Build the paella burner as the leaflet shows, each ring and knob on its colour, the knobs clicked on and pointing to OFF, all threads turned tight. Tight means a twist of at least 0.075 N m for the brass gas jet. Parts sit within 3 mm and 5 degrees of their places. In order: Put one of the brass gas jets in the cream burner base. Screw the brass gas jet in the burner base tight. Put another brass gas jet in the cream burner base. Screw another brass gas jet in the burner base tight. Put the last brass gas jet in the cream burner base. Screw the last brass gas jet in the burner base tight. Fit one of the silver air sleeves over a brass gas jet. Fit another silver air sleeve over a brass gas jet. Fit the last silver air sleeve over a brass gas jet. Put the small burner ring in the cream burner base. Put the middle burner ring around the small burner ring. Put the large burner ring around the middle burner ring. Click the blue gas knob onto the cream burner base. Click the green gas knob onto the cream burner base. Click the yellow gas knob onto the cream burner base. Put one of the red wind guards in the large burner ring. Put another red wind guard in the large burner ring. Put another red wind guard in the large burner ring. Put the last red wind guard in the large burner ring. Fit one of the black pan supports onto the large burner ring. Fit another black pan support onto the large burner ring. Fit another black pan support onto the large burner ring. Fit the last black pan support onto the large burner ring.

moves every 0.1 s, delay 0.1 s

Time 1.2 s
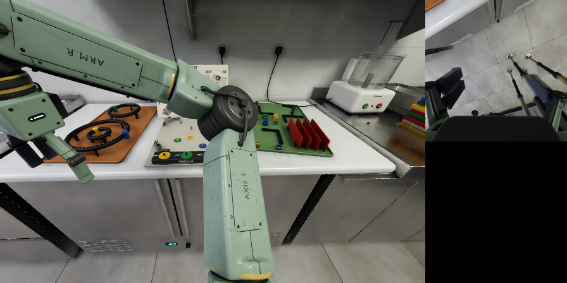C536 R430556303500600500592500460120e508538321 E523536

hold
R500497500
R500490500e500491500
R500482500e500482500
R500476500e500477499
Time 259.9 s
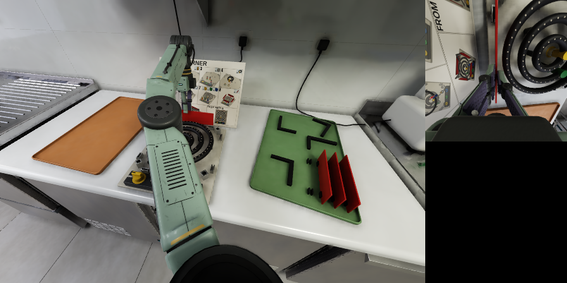C544 R472596406497599486478486403003e471557326 E511543

R499508501
R499505500
R501503500
R501502501
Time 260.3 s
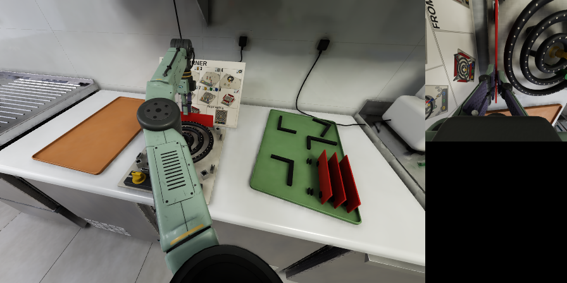C544 R472599406497599486478486403003e471558326 E511543

R500501502
R500501503
R501501503
R501500503501500500500
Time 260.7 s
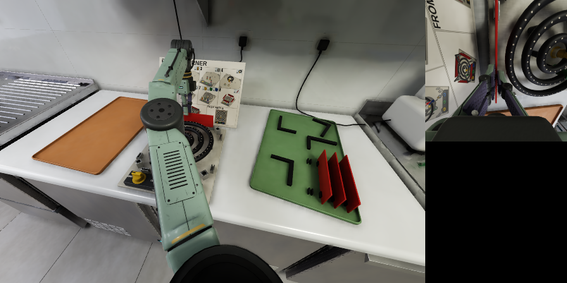C544 R472600407497599486478485403003e472559327 E511543

R502500501502500500500
R503500499503500499500
R502501498505500499500
R500501497505500498500
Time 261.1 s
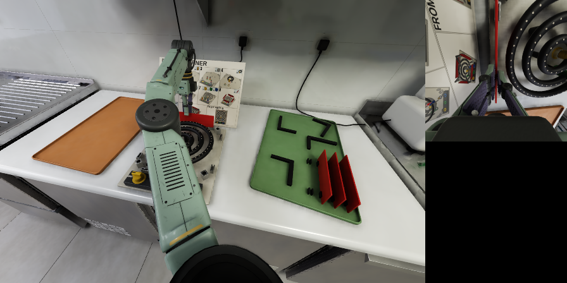C544 R473600406497599488478488403003e470559326 E511543

R498503497506500498500
R498505496506500498500
R498505496506500498500
R498505497505500498500
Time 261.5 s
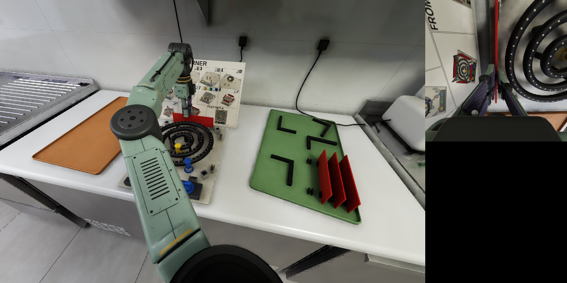C544 R472602405499600497478497402003e459559321 E511543

R499504498
R500503499
hold
hold
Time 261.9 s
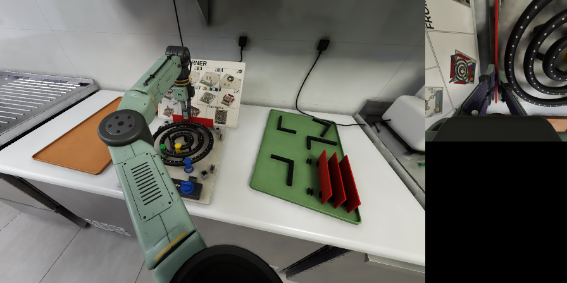C544 R472603404501600500478500402003e453561318 E511543

R500500500500500501510
R500500500500500501507e501496499
hold
hold
hold
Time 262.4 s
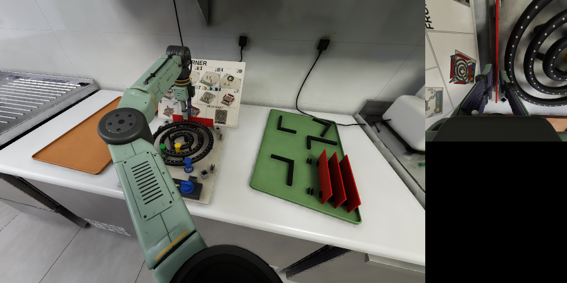C544 R472603404500600500478500402013e454559317 E511543

hold
hold
R500496500
R500492500
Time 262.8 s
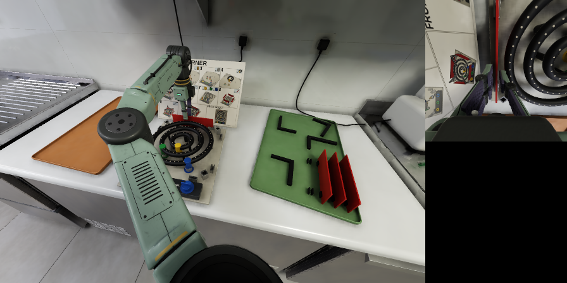C544 R472603404500600500478500402013e454559317 E511543

R500488500
R501487499500500500509
R506489495500498500500
R514493491500495500500
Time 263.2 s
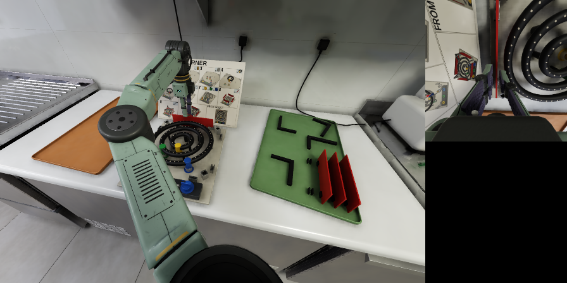C544 R472599404500600500478500402014e455558318 E511543

R526496483500492500500e491495492
R536499477500489500500e489494490
R544500470500485500500e490494491
R550500467499483499500e494494493
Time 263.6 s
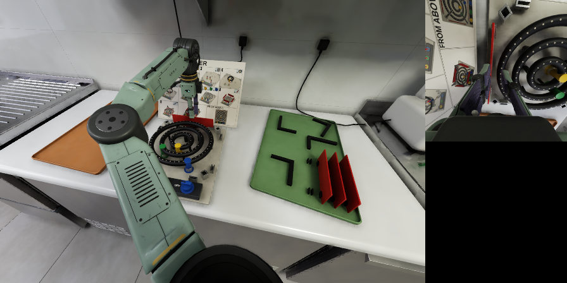C544 R482597397499600501489500401022e451556314 E511543

R552500466499483499500e498493495
R554500465499483499500e501493498
R553500465499483499500e505492501
R552499466499484499500e508492503
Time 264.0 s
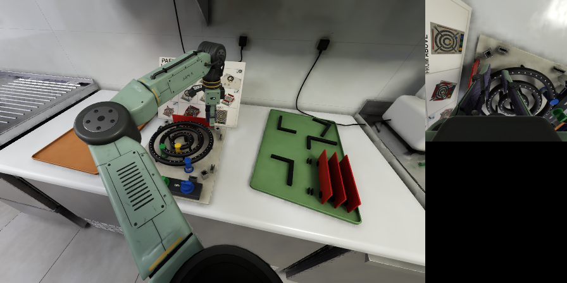C544 R504597382499600500514500401022e450553312 E511543

R552500466499484499500e512490505
R553500465499483499500e515488506
R552500466500483500500e519487507
R554500465500483500500e522496513
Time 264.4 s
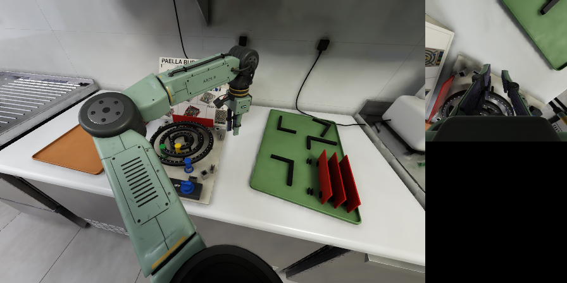C544 R526597368500600500538500407022e454548313 E511543

R552500466499483499500e524503517
R552500466499483499500e527498515
R552500466499483499500e531502517
R552500466500484499500e535504518
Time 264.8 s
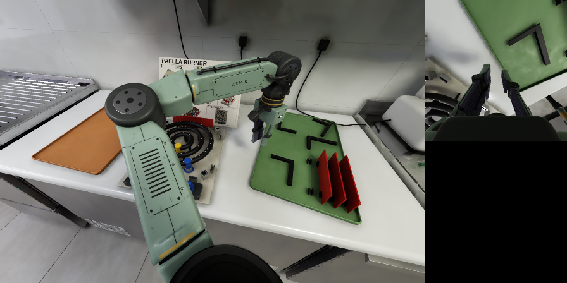C544 R548597352499600500560500420022e465546319 E511543

R552501466500484499500
R552501466500483500500e542501515
R551502466499483500500e544503514
R550503467499484499500e545501510
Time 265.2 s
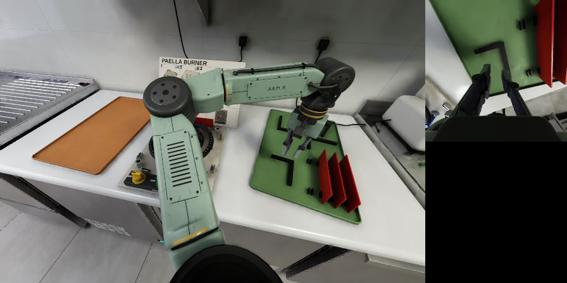C544 R571597337499600500578501437022e482546326 E511543

R545502471500485499500e543507509
R538502475500487499500e538508507
R527502482500491499500
R517500489500495499500
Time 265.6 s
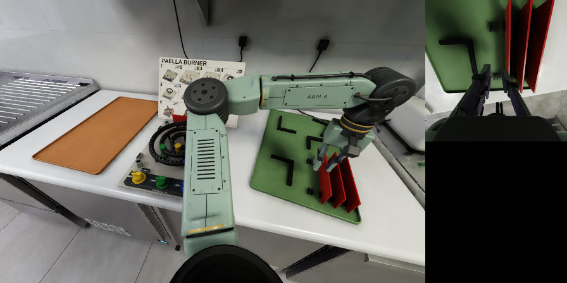C544 R590598324500600500590500456022e500548330 E511543

R507499496500498500500
R502500499
hold
hold
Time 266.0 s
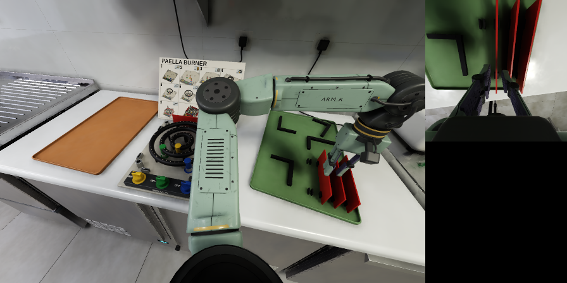C544 R594598321500600500592500460022e505548330 E511543

hold
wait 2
R500505500
R500511500
R500515500
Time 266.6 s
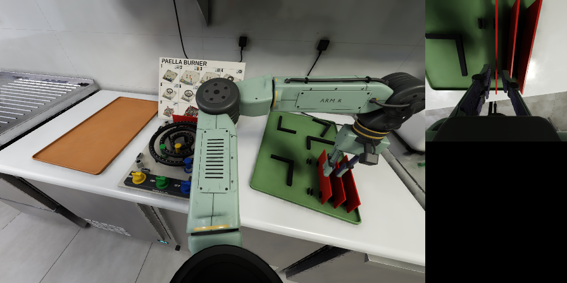C544 R594600321500600500592500460022e505548330 E511543

R500515500500500499500
R500511500
R499507500
hold
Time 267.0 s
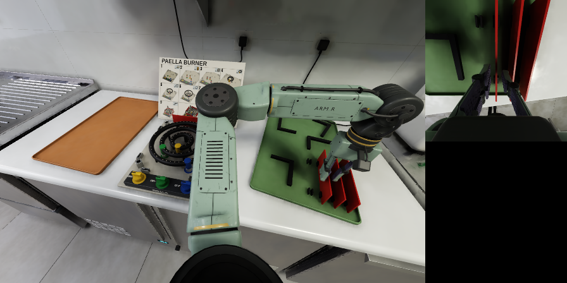C544 R594605321501600500592499460022e505552331 E511543

R500501500
R500500500500500500478
hold
hold
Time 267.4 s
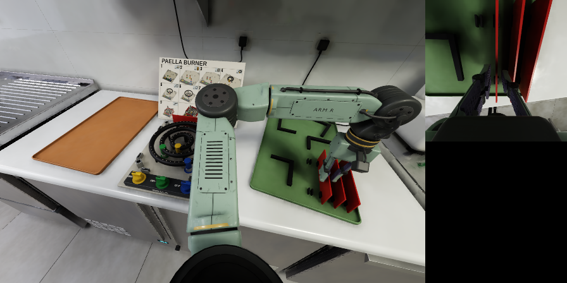C544 R594606321501600500592499460019e504552331 E511543

hold
hold
hold
hold
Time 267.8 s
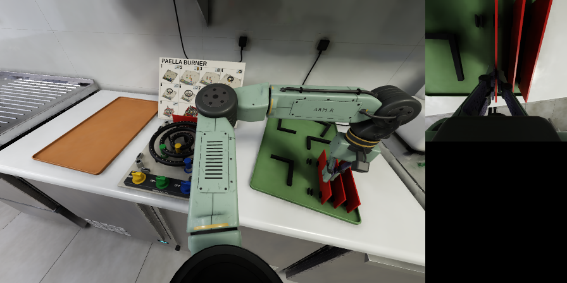C544 R594606321501600500592499460004e504552331 E511543

hold
hold
hold
R500495500
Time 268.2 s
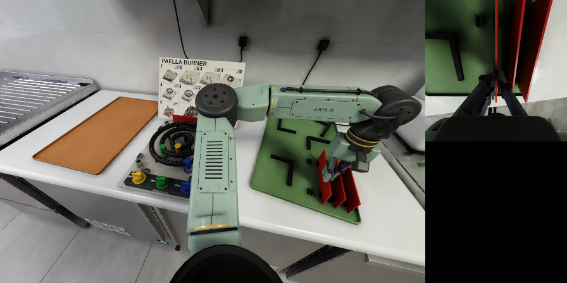C544 R594606321501600500592499460003e504552331 E511543

R500488501
R497477501e497487495
R492468502e493483493
R480465505501499500500e482484493
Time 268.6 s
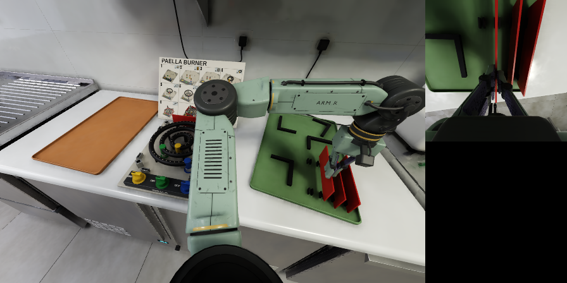C544 R593599321501600500592499460003e504549330 E511543

R468468509500498499500e470489493
R456478513e457496493
R448488514499499499500e450503492
R445495515499498499500e447507490
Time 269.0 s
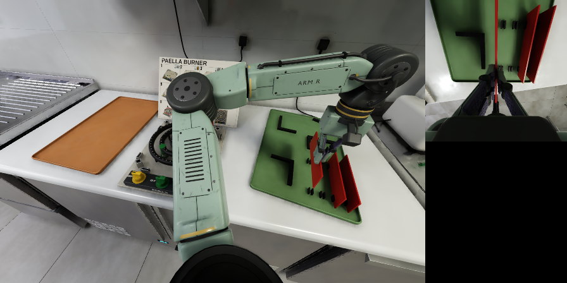C544 R578587326502600500592498462003e491545327 E511543

R443499516e447510487
R443500516499498500500e449513485
R444500516499498500500e453515483
R443500516499498499500e453514478
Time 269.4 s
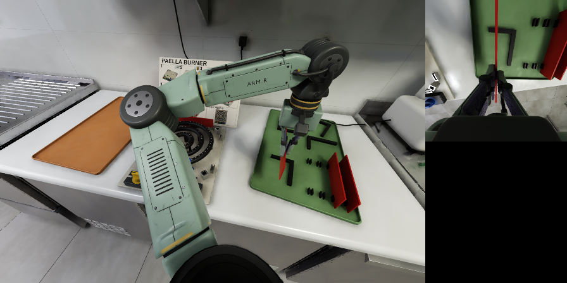C544 R554587333504600499594496465003e468549322 E511543

R443500516500498499500e454501469
R442500516500498499500e456500466
R442500516500498500500e461503467
R444501516499498499500e467498465
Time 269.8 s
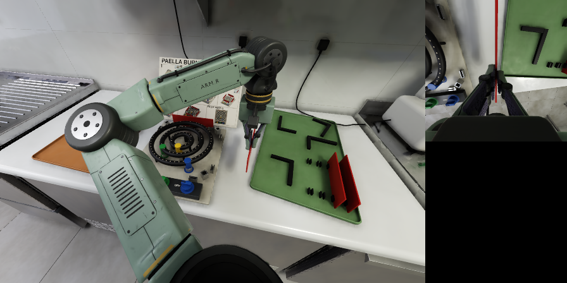C544 R530586340507600499594493467003e448552310 E511543

R443500516e470498465
R443499515500498499500e475500468
R444499516500498499500e479497468
R443500516500498499500e482499471
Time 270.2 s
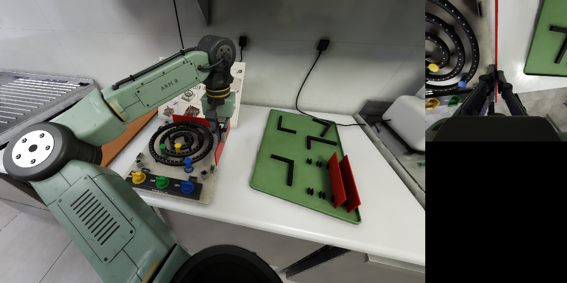C544 R505587347508600498595491470003e434553296 E511543

R445500515500498500500e485507479
R443500516500498500500e489498478
R444500516500498499500e492493479
R443499516500498499500e493498484
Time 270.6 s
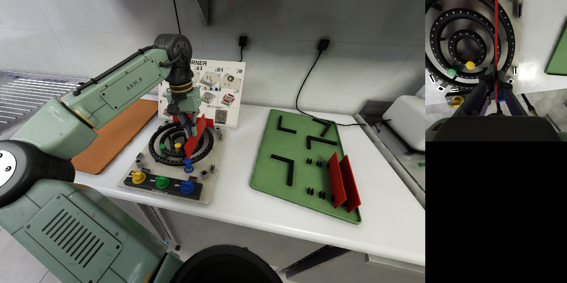C544 R481587354510599497596490473003e428553285 E511543

R443499517500498499500e494506491
R443500517500498499500e496506496
R444500516500498500500e498506499
R446500515500498500500e502496501
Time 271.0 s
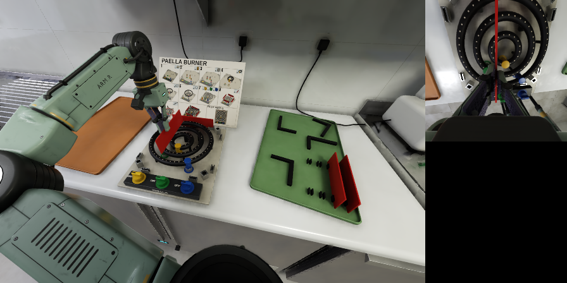C544 R456587361513599497596487476003e425554281 E511543

R449501515500498500500e505490503
R456504514e504495505
R466509511501499500500e502502506
R480515507
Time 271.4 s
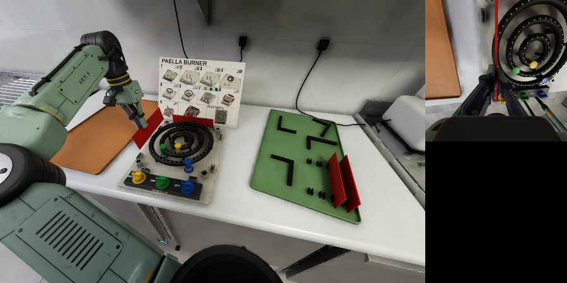C544 R436588367514599496596486478003e426553282 E511543

R491519504
R498518502
R501513501
R501506500
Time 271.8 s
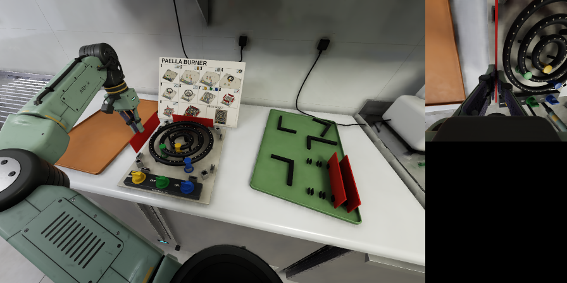C544 R431595368514599497597486478003e425556283 E511543

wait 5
R500500500
hold
hold
hold
R500503499
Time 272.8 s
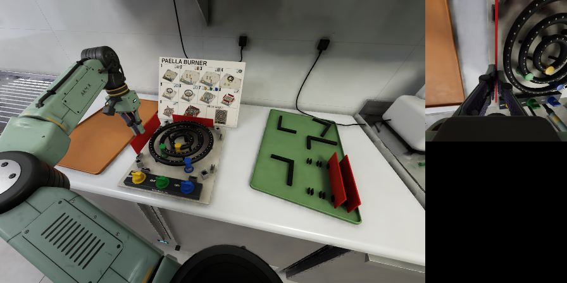C544 R432596368514599497597486478003e425557282 E511543

R500507498
R500507498
R500505499
R500503500
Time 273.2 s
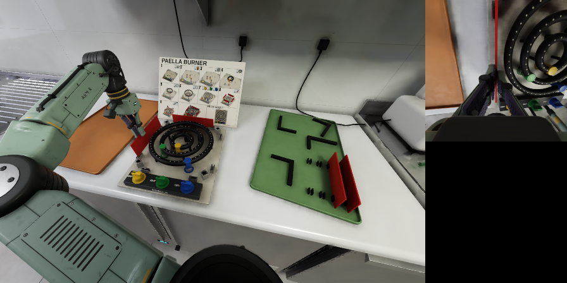C544 R432599368514599497597486478003e424559282 E511543

R500502501
R499502501
R497502501
R496502501
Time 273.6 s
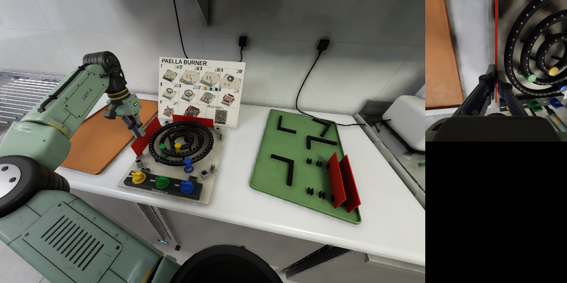C544 R431599368514599497597486478003e424559282 E511543

R497502501
R500502502501500501500
R502502503501500502500
R503503502502500504500
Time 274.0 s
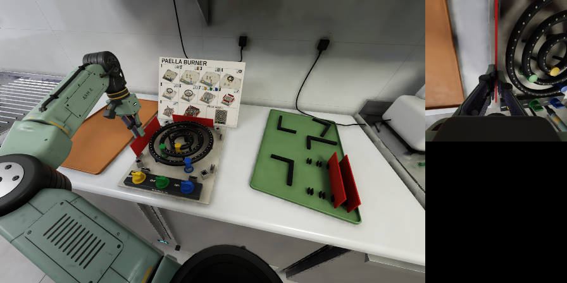C544 R431599369513599496597486478003e424559283 E511543

R503502499502500505500
R504503498502500505500e498494493
R504504498501500505500
R503505498501500505500
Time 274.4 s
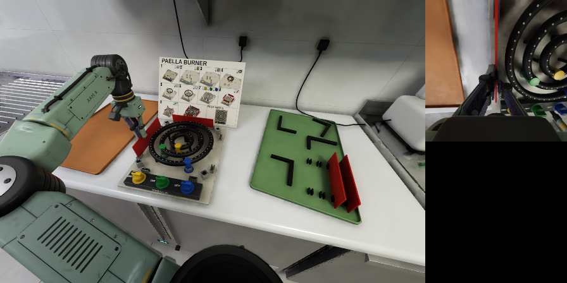C544 R433601368506600499597494478003e424558281 E511543

R503505499501500504500
R502504500
R501502500
R500501499500500500500
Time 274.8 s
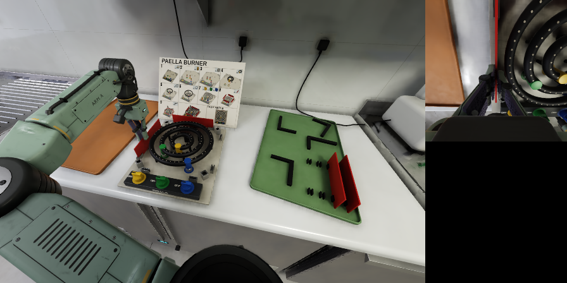C544 R433603368501600500598499478003e423557279 E511543

hold
hold
R500501500500500500510
R500501500500500500507
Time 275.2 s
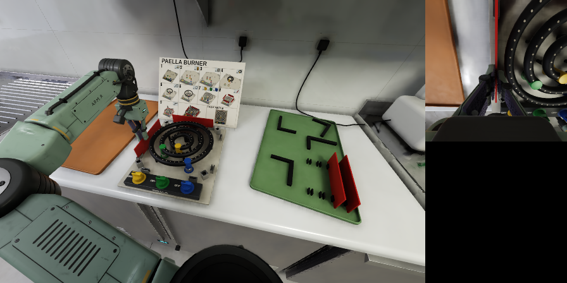C544 R433603368501600500598500478004e423558279 E511543

hold
hold
hold
hold
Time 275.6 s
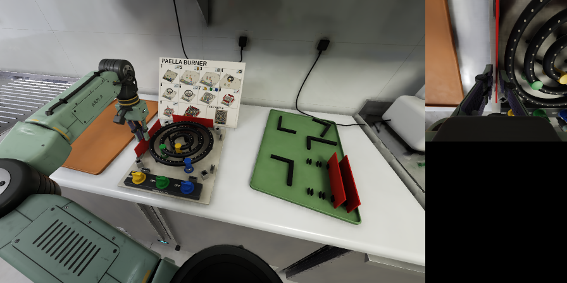C544 R433604368500600500598500478013e423558279 E511543

R500496500
R501491500
R501487500
R502486500500501500509
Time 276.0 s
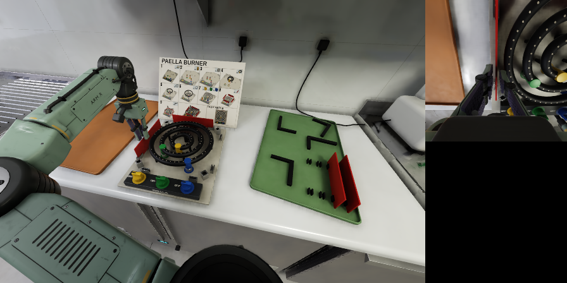C544 R434601368501600500598500478013e423557279 E511543

R508489499500504500500
R517494496500509500500e502493500
R531497493500517500500
R544498491500525500500
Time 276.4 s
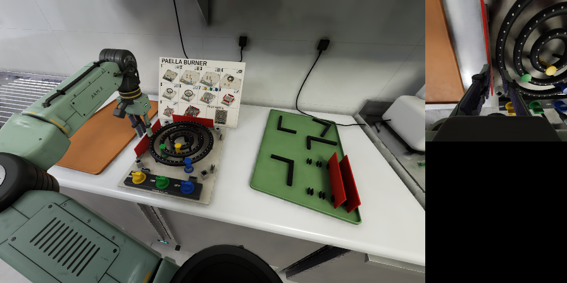C544 R439597366500600500595500469022e424554279 E511543

R555500489500530500500e502501506
R561501488499533500500e503500507
R562500488499534500500e506499513
R562500488500534499500e507502517
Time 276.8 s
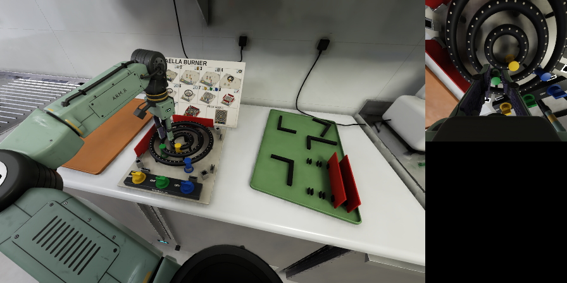C544 R462597361500600500572500431022e425554281 E511543

R563500487500534499500e509503520
R561500487499533499500e512503524
R563500487499534500500e515503528
R563500488500535500500e519502531
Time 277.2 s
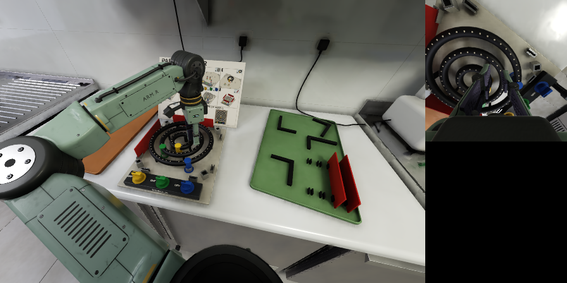C544 R489597356500600500529500404022e429555289 E511543

R561500489500534499500e522502532
R562500488499534499500e526502534
R562500487499534499500e530501535
R563500487500534499500e535500535
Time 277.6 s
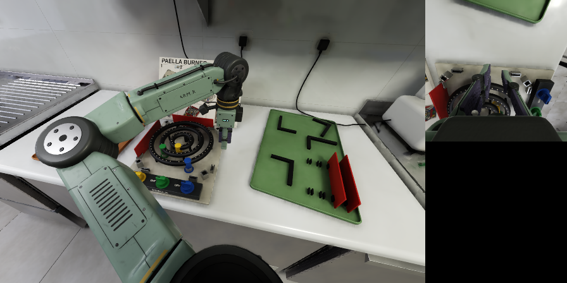C544 R516597350499600499478499402022e439555303 E511543

R562500488500533499500e538501534
R561500488500533499500e542502533
R562500488500534499500e547503532
R562501488500534499500e550502529
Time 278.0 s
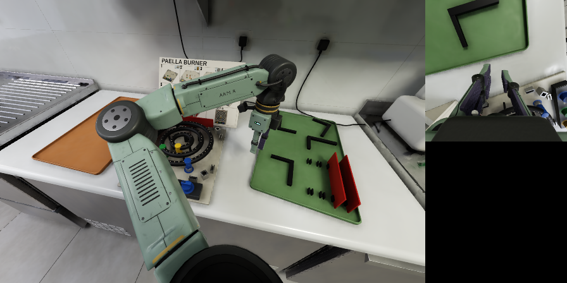C544 R543597344499600500433499426022e456555317 E511543

R561501488500533500500e552502525
R561500488500533500500e555502522
R561500488500533499500e556504518
R562501487500534499500e557505514
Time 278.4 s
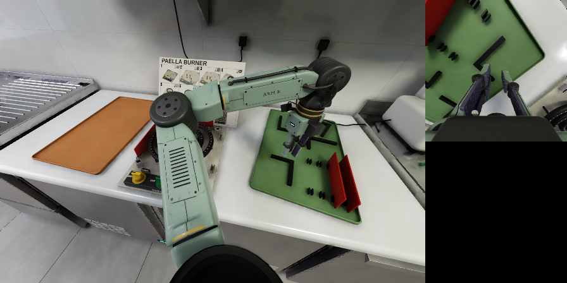C544 R569597339499600499406498467022e479556329 E511543

R563503487501534499500e559504509
R560503489501533499500e558502504
R554502490500530499500e552504501
R547502491500526499500e545503498
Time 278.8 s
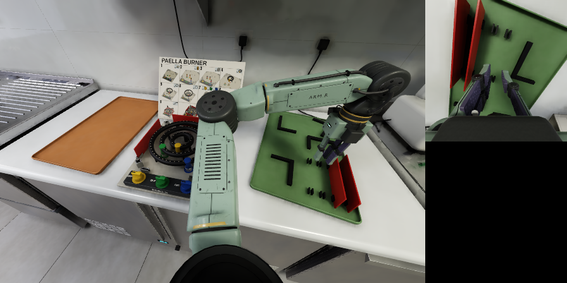C544 R595597333499600500401499516022e505557333 E511543

R534502494501518499500
R520500497501510499500
R508499500500504499500
R502500501500501499500
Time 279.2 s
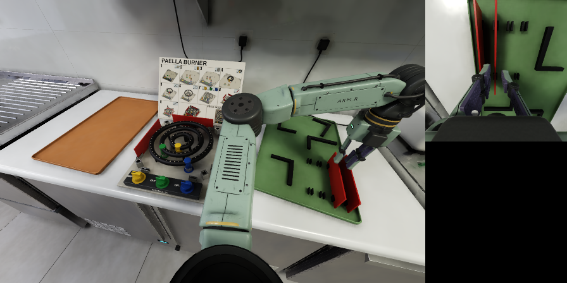C544 R608598330499600500408499539022e520558331 E511543

hold
hold
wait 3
R500505500
R500511501
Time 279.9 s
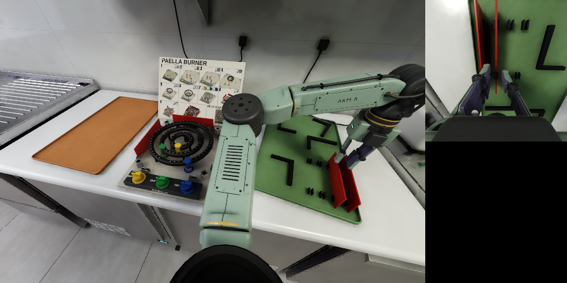C544 R608598330500600500408500540022e520558331 E511543

R500516501
R500516501
R500512500
R500507500
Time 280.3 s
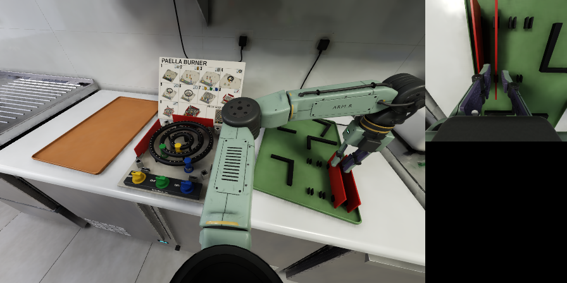C544 R608604331500600500408500540022e520562332 E511543

hold
hold
R500500500501500500478
hold
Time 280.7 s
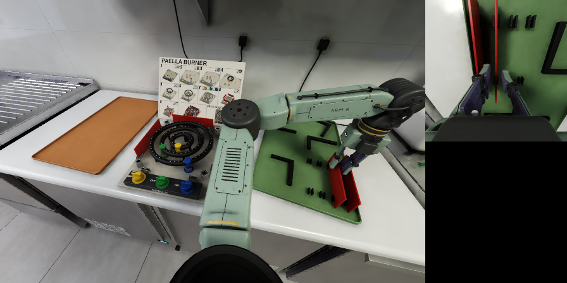C544 R608606331500600500408500539022e520563333 E511543

hold
hold
hold
hold
